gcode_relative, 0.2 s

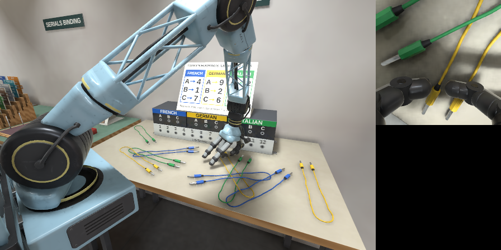R 729 -34 14, 0 12 -99, -95 31 3, 17, tips 0 -21 158, 30 125 157, 0 19 160, -30 125 157. Base. Camera 6 -466 501, 66 66 -36, 70 -72 -2

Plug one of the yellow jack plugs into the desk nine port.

G91 G1 X0.1 Y-0.1 Z-3.0 A0.0 B0.0 C0.0 S16.4
